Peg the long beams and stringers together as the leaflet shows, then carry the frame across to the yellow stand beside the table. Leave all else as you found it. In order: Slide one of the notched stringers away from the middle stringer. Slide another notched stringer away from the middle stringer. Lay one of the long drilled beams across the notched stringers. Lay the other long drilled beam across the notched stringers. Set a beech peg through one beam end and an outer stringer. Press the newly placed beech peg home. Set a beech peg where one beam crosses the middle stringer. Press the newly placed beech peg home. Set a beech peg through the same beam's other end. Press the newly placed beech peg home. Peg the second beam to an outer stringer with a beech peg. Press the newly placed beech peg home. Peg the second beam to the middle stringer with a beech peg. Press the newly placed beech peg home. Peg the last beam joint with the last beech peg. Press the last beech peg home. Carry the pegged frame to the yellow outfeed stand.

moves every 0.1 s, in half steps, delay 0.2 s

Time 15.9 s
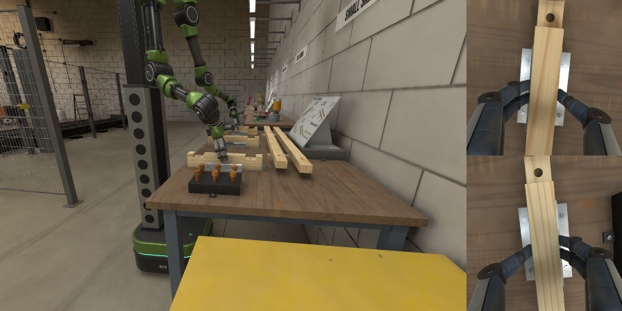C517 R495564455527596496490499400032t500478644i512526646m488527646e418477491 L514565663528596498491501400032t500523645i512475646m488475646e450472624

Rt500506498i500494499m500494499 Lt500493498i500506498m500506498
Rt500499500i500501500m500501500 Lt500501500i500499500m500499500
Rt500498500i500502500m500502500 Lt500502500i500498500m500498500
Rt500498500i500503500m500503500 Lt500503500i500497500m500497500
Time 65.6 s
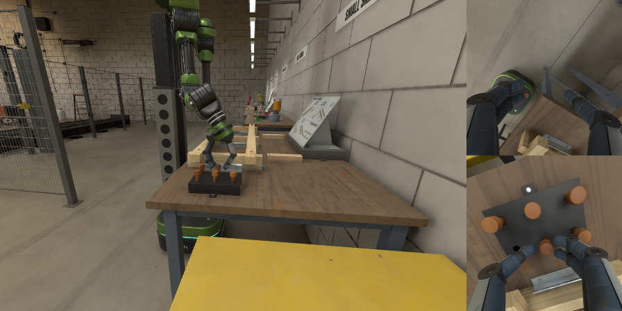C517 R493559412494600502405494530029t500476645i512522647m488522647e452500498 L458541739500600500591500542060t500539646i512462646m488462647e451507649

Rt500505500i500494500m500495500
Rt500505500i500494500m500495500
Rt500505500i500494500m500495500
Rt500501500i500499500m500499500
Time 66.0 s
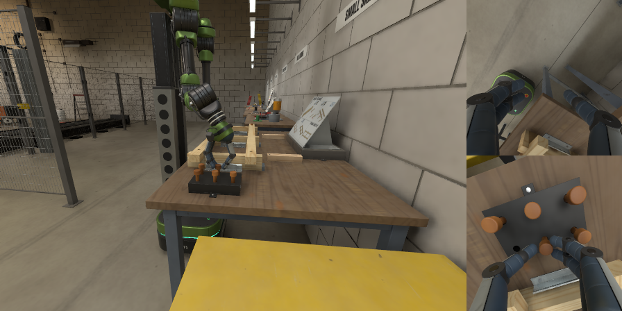C517 R493559412494600502405494530016t500482645i512515647m488516647e452500498 L458541739500600500591500542060t500539646i512462646m488462647e451507649

Rt500510496i500492497m500492497
Rt500520490i500485493m500485493
Rt500526486i500479490m500479490
R499498501m500479490
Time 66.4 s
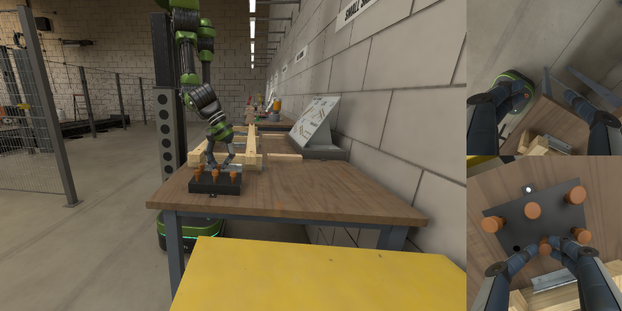C517 R493559412494600502405494530012t500485645i512512647m488515647e452500498 L458541739500600500591500542060t500539646i512462646m488462647e451507649

R499488501m500478490
R499472501
R500446500
R500424506500498500500
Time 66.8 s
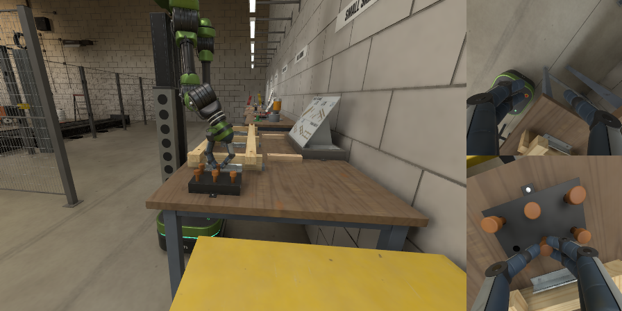C517 R493558412494600502405493530009t500486644i512511646m488515646e452500498 L458541739500600500591500542060t500539646i512462646m488462647e451507649

R506414523500494500500
R511416546500488500500
R520430583501478501500
R527442613501468501500
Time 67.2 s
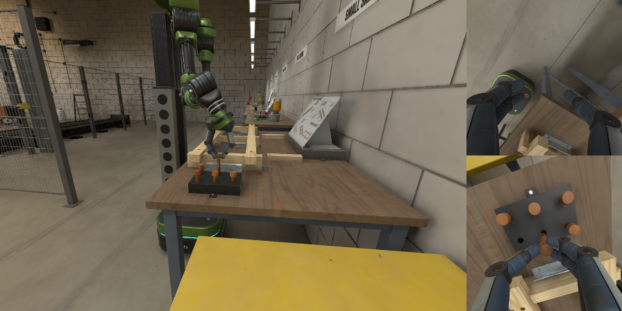C517 R493546414494600501404494528009t500486644i512511646m488515646e452501500 L458541739500600500591500542060t500539646i512462646m488462647e451507649

R535458637503462500500
R535470648501458499500
R537484652501458499500
R537492655501456501500
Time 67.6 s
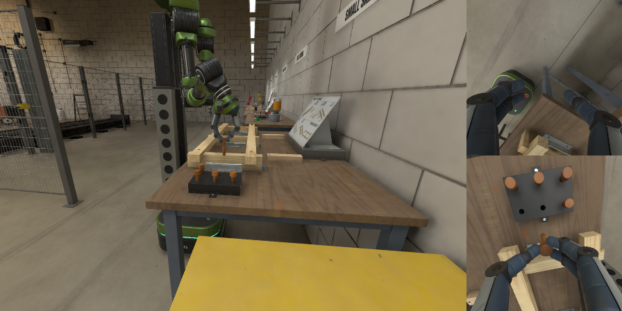C517 R498537432493600500401493510009t500486644i512511646m488515646e451504512 L458541739500600500591500542060t500539646i512462646m488462647e451507649

R539496655501456501500
R539498655503456500500
R539500655503456500500
R538502654503456500500t500523489m500477489
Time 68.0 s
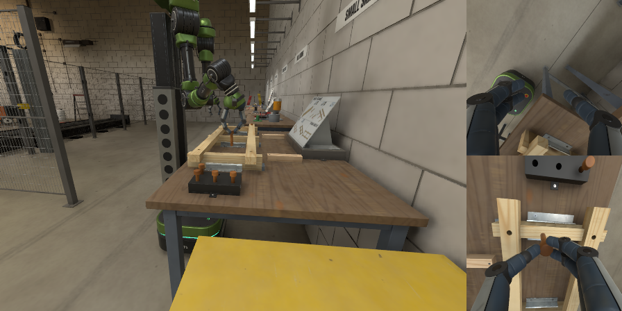C517 R506535459493600498401493485009t500486644i512511646m488515646e446507526 L458541739500600500591500542060t500539646i512462646m488462647e451507649

R539502655503456500500
R538502656503456500500
R539500655501456499500
R538500654501456499500
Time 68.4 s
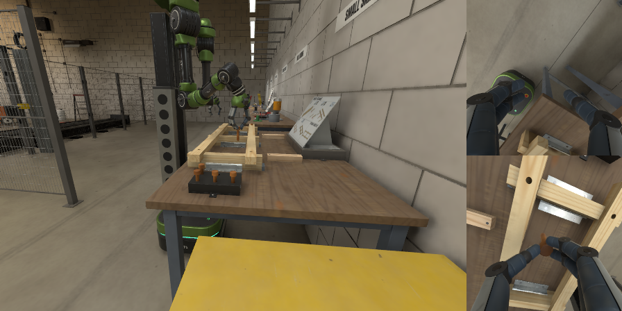C517 R513535485493600497409492460009t500486644i512511646m488515646e439507534 L458542739500600500591500542060t500539646i512462646m488462647e451507649

R538500654501458499500
R539502655503458500500
R539502655504456499500
R539502655504456499500
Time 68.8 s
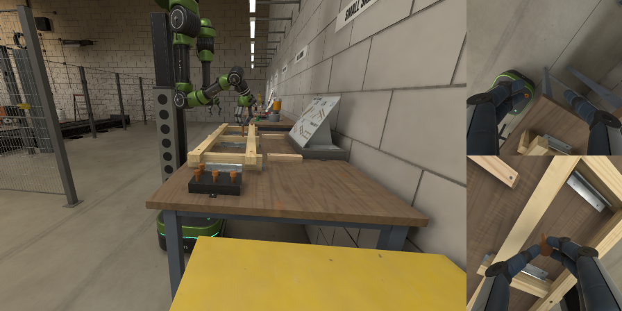C517 R520535511494600494422492438009t500486644i512511646m488515646e434507534 L458542739500600500591500542060t500539646i512462646m488462647e451507649

R538500654504456499500
R538500651503458500500
R535500634503462500500
R529500614503468500500
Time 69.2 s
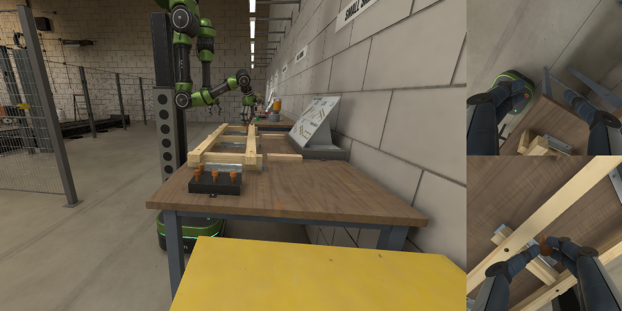C517 R527535537495600493440492420009t500486644i512511646m488515646e439507532 L458542739500600500591500542060t500539646i512462646m488462647e451507649

R523500583503476500500
R514500555503484500500
R506500528
hold
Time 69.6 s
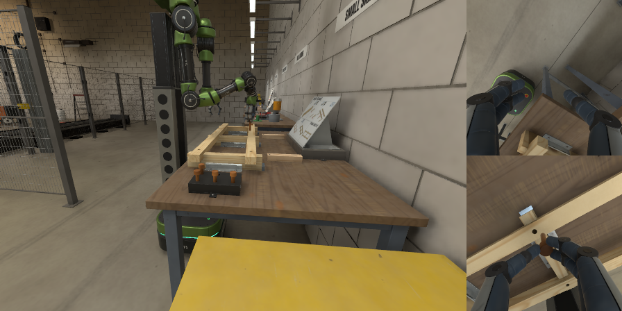C517 R532535556496600493456492411009t500486644i512511646m488515646e446507532 L458542739500600500591500542060t500539646i512462646m488462647e451507649

R500500503
R500500500501500499500
R499500499
hold
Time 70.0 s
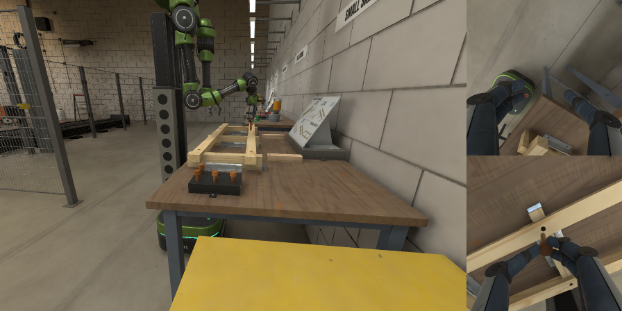C517 R533535558497600494458493410009t500486644i512511646m488515646e447507532 L458542739500600500591500542060t500539646i512462646m488462647e451507649

hold
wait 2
R499500496
hold
Rt500522489m500476488
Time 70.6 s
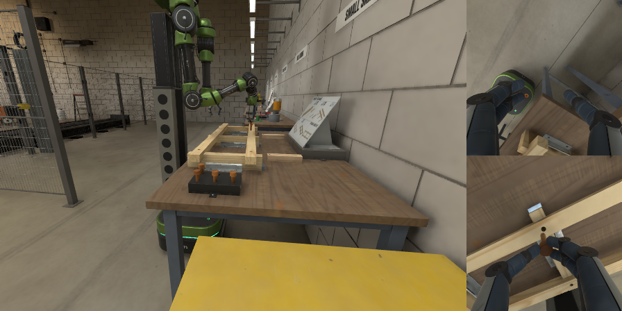C517 R533535558497600494458493410009t500486644i512511646m488515646e447507532 L458542739500600500591500542060t500539646i512462646m488462647e451507649

hold
hold
R500502497
R501506496499500501500
R504516493497500503500
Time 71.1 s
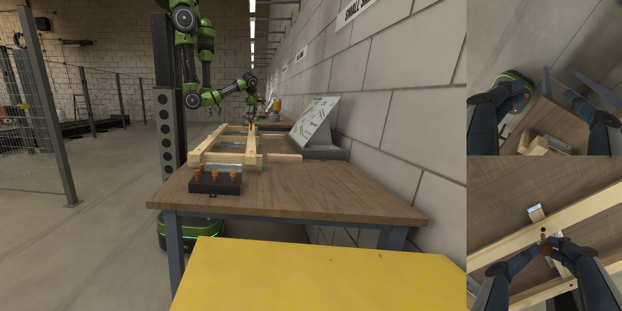C517 R533535558497600494458493410009t500486644i512511646m488514646e447507532 L458542739500600500591500542060t500539646i512462646m488462647e451507649

R506524491
R506530491497500503500
R503530494
R500524497
